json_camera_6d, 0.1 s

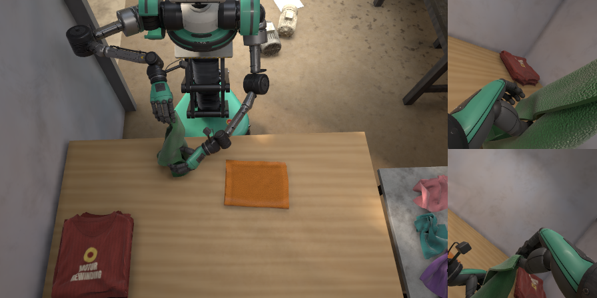R -190 -108 1165, 15 89 44, 19 41 -89, 0, tips 14 37 125, 22 51 126, 3 50 126, -13 47 122, -28 49 110. L -211 38 1336, -92 -5 38, 21 -89 40, 54, tips 15 -12 125, 21 -81 126, 4 -81 126, -13 -78 122, -28 -80 109. Base. Camera 2176, 0 -40 -92
{"right": {"position": [-0.190, -0.108, 1.165], "rotation": [0.970, -0.214, 0.111, 0.192, 0.411, -0.891], "gripper": 0.000, "thumb": [0.014, 0.037, 0.125], "index": [0.022, 0.051, 0.126], "middle": [0.003, 0.050, 0.126], "ring": [-0.013, 0.047, 0.122], "little": [-0.028, 0.049, 0.110]}, "left": {"position": [-0.211, 0.038, 1.336], "rotation": [-0.322, -0.448, -0.834, 0.215, -0.893, 0.396], "gripper": 0.054, "thumb": [0.015, -0.012, 0.125], "index": [0.021, -0.081, 0.126], "middle": [0.004, -0.081, 0.126], "ring": [-0.013, -0.078, 0.122], "little": [-0.028, -0.080, 0.109]}, "base": [0.000, 0.000, 0.000]}

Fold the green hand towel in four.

{"right": {"position": [-0.190, -0.108, 1.165], "rotation": [0.970, -0.214, 0.111, 0.192, 0.411, -0.891], "gripper": 0.000, "thumb": [0.016, 0.056, 0.118], "index": [0.020, 0.041, 0.122], "middle": [0.004, 0.045, 0.124], "ring": [-0.013, 0.048, 0.122], "little": [-0.028, 0.050, 0.110]}, "left": {"position": [-0.210, 0.035, 1.337], "rotation": [-0.322, -0.448, -0.834, 0.215, -0.892, 0.397], "gripper": 0.043, "thumb": [0.015, -0.018, 0.125], "index": [0.021, -0.074, 0.126], "middle": [0.004, -0.076, 0.126], "ring": [-0.013, -0.073, 0.122], "little": [-0.028, -0.075, 0.109]}, "base": [0.000, 0.000, 0.000]}
